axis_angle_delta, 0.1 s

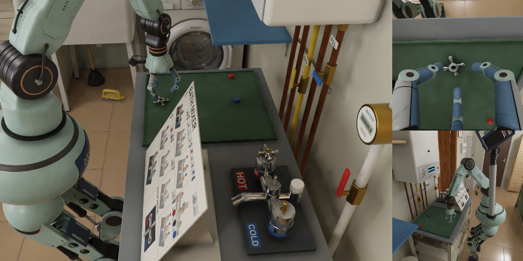R 288 281 62, 0 0 -100, 51 86 0, 64, tips 0 -40 147, 34 20 146, -35 20 147. Base. Camera 349 -807 827, 4 75 -66, 100 -6 0

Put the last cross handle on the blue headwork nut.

position: 0.0 -0.1 -1.7; rotation: 0.14 0.98 0.16 0.1; gripper: 5.5; thumb: 0.0 0.5 0.0; index: -0.4 -0.2 0.0; middle: 0.5 -0.2 0.0
base: 0.0 0.0 0.0
